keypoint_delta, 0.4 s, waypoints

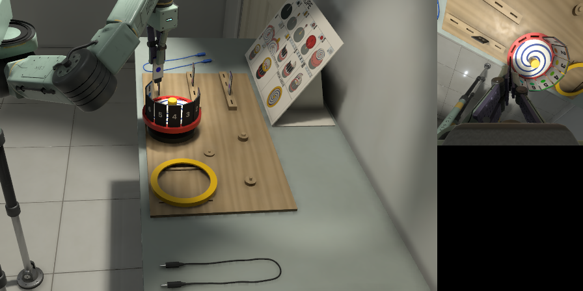R -99 629 1157, 0 100 0, 62 0 -79, 2. Base. Camera 826, 5 61 79, 100 -9 0

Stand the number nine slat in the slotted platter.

R501548501503500496498500503
